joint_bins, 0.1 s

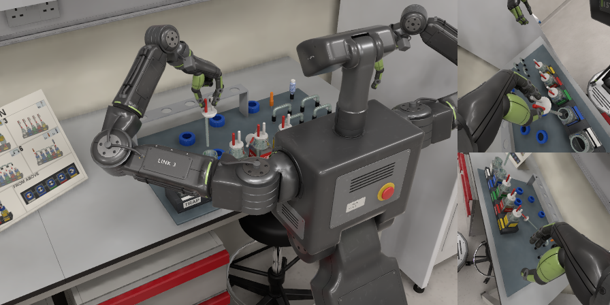R joints 79 93 -43 127 118 -81 -5, 308 -301 285, 0 0 -100, 70 72 0, 52, tips 15 13 125, 24 80 125, 6 81 126, -10 40 66, -22 39 59. L joints 93 47 -58 100 119 -91 -26, 403 142 312, -1 0 -100, -2 100 0, 16, tips 15 -30 125, 24 -59 126, 6 -62 126, -10 -41 61, -21 -41 55. Torso joints 460. Base. Camera -669 663 1038, 70 -38 -60, -49 -87 -2

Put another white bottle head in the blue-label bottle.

128 128 128 128 128 128 128 139 128 128 128 128 128 128 128 128 128 128 128 128 128 128 128 128 128 128 128 128 127 127 3 128 128 128 128 128 128 128 128 128 128 128 128 128 128 128 128 128 128 128
